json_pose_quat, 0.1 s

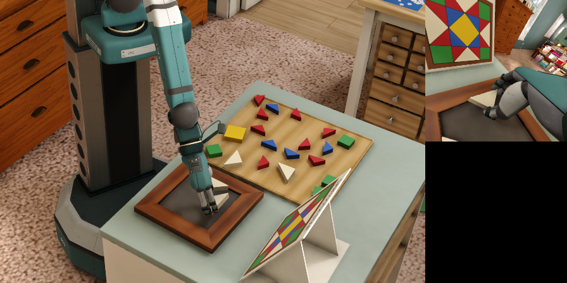R 710 -67 60, 17 25 -95, 87 -50 2, 42, tips 15 18 125, 24 76 126, 6 74 125. Base. Camera 1789 -756 1352, -64 41 -65, 51 86 4
{"arm": {"position": [0.710, -0.067, 0.060], "rotation": [0.069, -0.855, -0.495, -0.138], "gripper": 0.042, "thumb": [0.015, 0.018, 0.125], "index": [0.024, 0.076, 0.126], "middle": [0.006, 0.074, 0.125]}, "base": [0.000, 0.000, 0.000]}

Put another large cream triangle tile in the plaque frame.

{"arm": {"position": [0.711, -0.067, 0.049], "gripper": 0.039, "thumb": [0.016, 0.020, 0.124], "index": [0.023, 0.074, 0.126]}, "base": [0.000, 0.000, 0.001]}
